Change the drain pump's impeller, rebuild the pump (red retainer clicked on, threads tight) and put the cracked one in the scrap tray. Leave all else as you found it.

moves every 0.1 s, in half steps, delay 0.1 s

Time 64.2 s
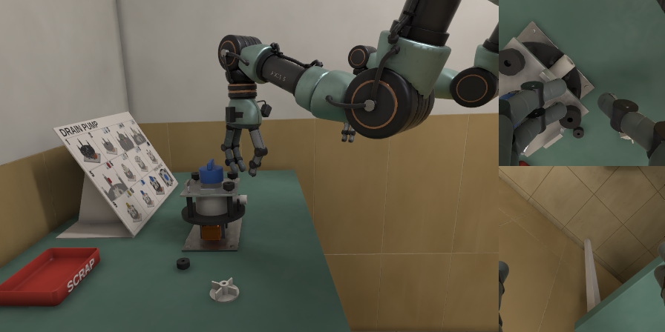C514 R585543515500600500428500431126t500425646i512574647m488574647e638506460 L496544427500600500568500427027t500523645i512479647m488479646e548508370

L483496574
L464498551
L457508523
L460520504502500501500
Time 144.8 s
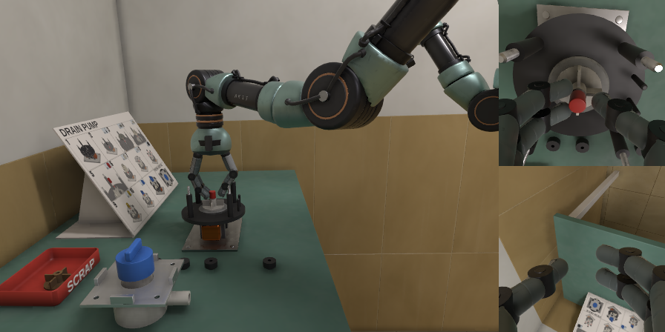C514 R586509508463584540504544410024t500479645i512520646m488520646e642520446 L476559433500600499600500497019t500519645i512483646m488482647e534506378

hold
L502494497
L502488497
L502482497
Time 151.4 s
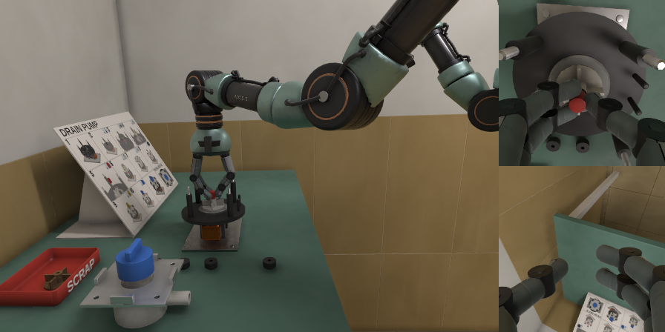C514 R586509508463584540504544410024t500479645i512520646m488520646e642520446 L476560432500600500600500497002t500510645i512491646m488490647e534506378

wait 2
L501498498t500494497i500504498m500505498
Lt500501500i500501500m500501500
Lt500502500i500498500m500499500
Lt500502500i500497500m500497500
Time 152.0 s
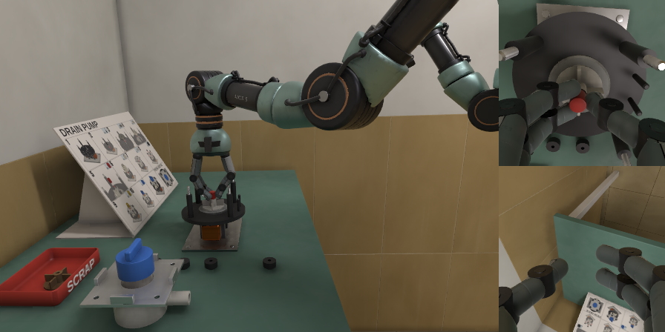C514 R586509508463584540504544410024t500479645i512520646m488520646e642520446 L476560432500600500600500497005t500511645i512491646m488489647e534506378

Lt500503500i500496500m500496500
Lt500508500i500492500m500492500
Lt500516500i500483500m500484500
Lt500522500i500477501m500478500
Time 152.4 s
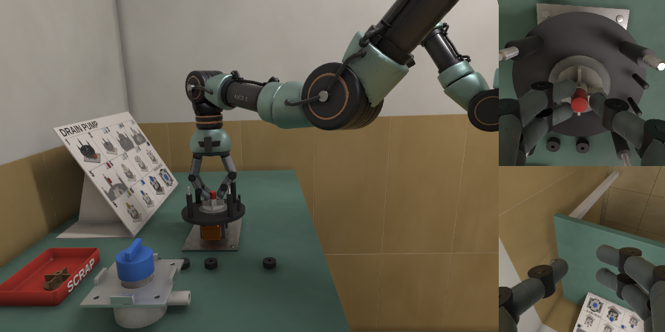C514 R586509508463584540504544410024t500479645i512520646m488520646e642520446 L476560432500600500600500497016t500517646i512485646m488483647e534506378

Lt500523500i500476501m500477500
hold
hold
hold
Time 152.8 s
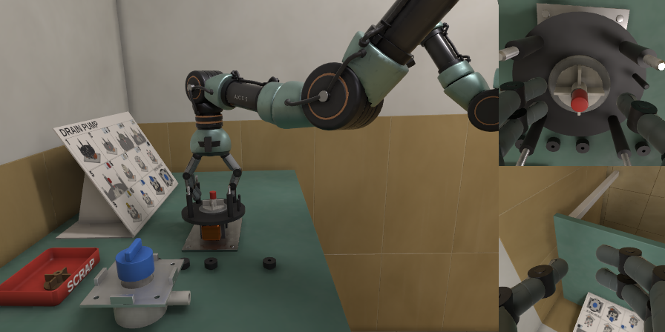C514 R586509508463584540504544410024t500479645i512520646m488520646e642520446 L476560432500600500600500497064t500541646i512460647m488460647e534506378

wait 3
L503496499
L503494499
L503488499
L501476498
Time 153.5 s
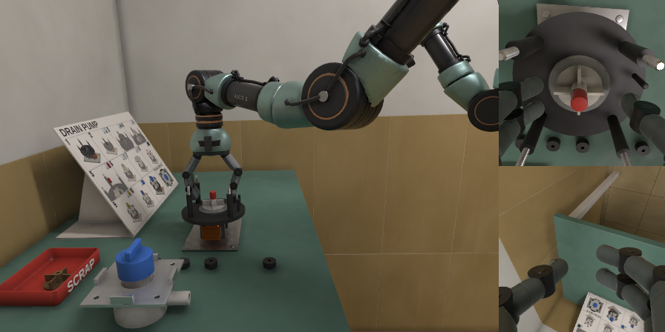C514 R586509508463584540504544410024t500479645i512520646m488520646e642520446 L476559432500600500600500497067t500543646i512458647m488458647e534506378

L501458498
L501446498
L500438496
L495442481
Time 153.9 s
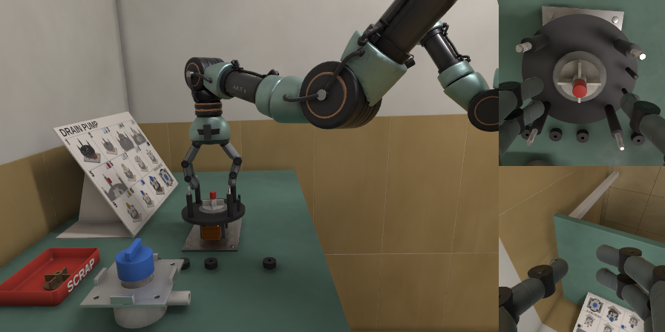C514 R586509508463584540504544410024t500479645i512520646m488520646e642520446 L476552432500600500600500497067t500543646i512458647m488458647e533506378

L488454459
L480470434
L471486409
L467498397
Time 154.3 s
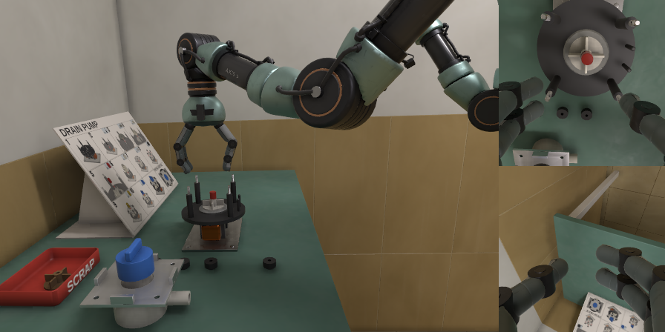C514 R586509508463584540504544410024t500479645i512520646m488520646e642520446 L473542424500600500600500497067t500543646i512458647m488458647e529506372

L465500396
L465502394
L466504395
L468508396
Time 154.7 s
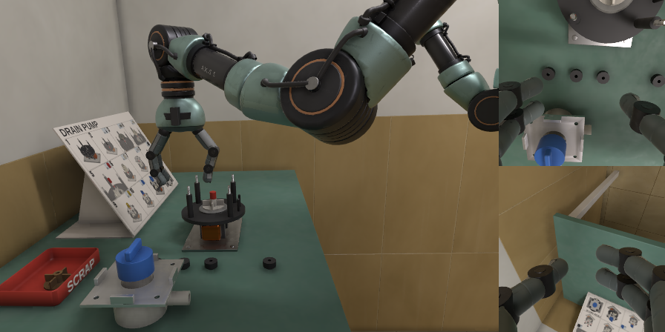C514 R586509508463584540504544410024t500479645i512520646m488520646e642520446 L465542401500600500600500497067t500543646i512458647m488458647e523505350

L466508395
L467510397
L472510405
L476508417
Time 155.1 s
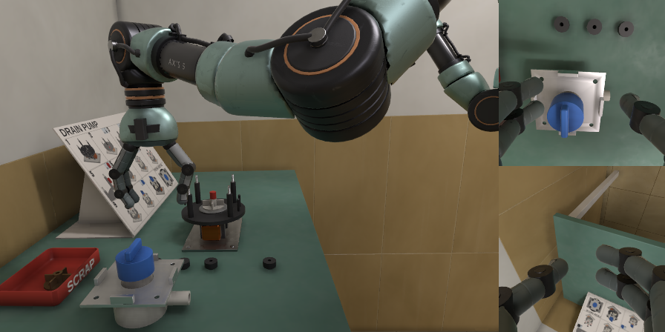C514 R586509508463584540504544410024t500479645i512520646m488520646e642520446 L458545379500600500600500497067t500543646i512458647m488458647e519498329

L482502442
L490500463
hold
hold
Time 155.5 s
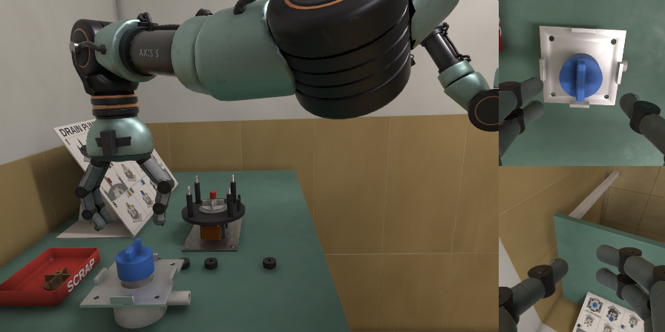C514 R586509508463584540504544410024t500479645i512520646m488520646e642520446 L453546364500600500600500497067t500543646i512458647m488458647e518491318

hold
hold
hold
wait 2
L504498500
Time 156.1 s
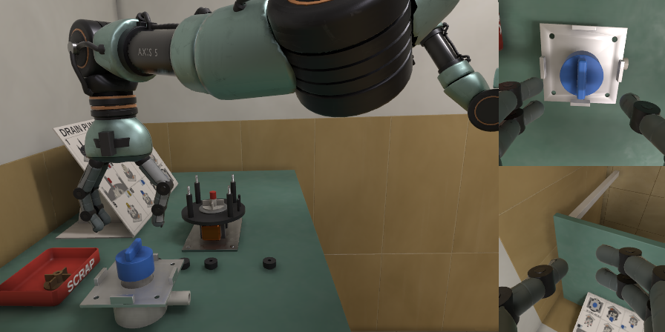C514 R586509508463584540504544410024t500479645i512520646m488520646e642520446 L453546364500600500600500497067t500543646i512458647m488458647e518491318

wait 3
L503516502
L502538504
L501552503
L502554501
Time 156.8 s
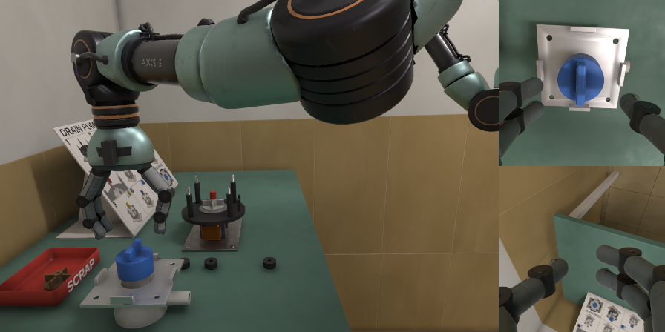C514 R586509508463584540504544410024t500479645i512520646m488520646e642520446 L453551365500600500600500497067t500543646i512458647m488458647e519493320

L503548502
L504534500
L503516499
hold
